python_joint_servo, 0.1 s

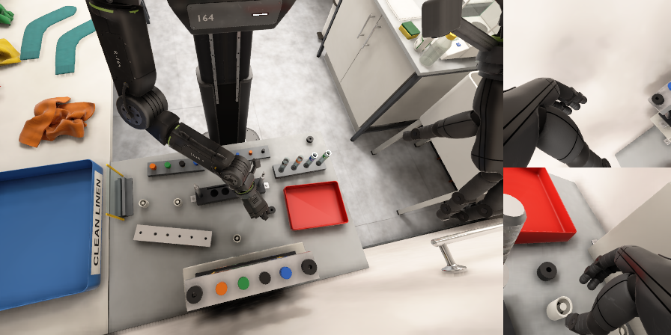R joints 20 12 -58 77 5 -44 30, 460 20 70, 2 1 -100, 86 50 2, 38, tips 13 14 105, 20 64 106, 5 65 105, -8 34 56, -18 33 50. L joints 133 41 -115 104 89 -68 62, 547 157 595, 0 0 -100, -100 0 0, 81, tips 13 10 103, 18 -89 104, 3 -90 105, -11 -90 102, -24 -88 86. Torso joints 927. Base. Camera 591 -86 829, -34 14 -93, 20 98 8
right.servo_j([0.348, 0.213, -1.005, 1.350, 0.093, -0.772, 0.516])
right.gripper.move(0.038)
right.move_thumb(0.013, 0.014, 0.105)
right.move_index(0.020, 0.064, 0.106)
right.move_middle(0.005, 0.065, 0.105)
right.move_ring(-0.008, 0.034, 0.056)
right.move_little(-0.018, 0.033, 0.050)
left.servo_j([2.322, 0.723, -2.011, 1.817, 1.558, -1.193, 1.079])
left.gripper.move(0.081)
left.move_thumb(0.013, 0.010, 0.103)
left.move_index(0.018, -0.089, 0.104)
left.move_middle(0.003, -0.090, 0.105)
left.move_ring(-0.011, -0.090, 0.102)
left.move_little(-0.024, -0.088, 0.086)
torso.move(0.927)
base.move(0.000, 0.000, 0.000)

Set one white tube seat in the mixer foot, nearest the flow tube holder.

right.servo_j([0.347, 0.204, -1.006, 1.317, 0.086, -0.746, 0.517])
right.gripper.move(0.035)
right.move_thumb(0.013, 0.017, 0.105)
right.move_index(0.020, 0.062, 0.106)
right.move_middle(0.005, 0.064, 0.105)
right.move_little(-0.018, 0.032, 0.050)
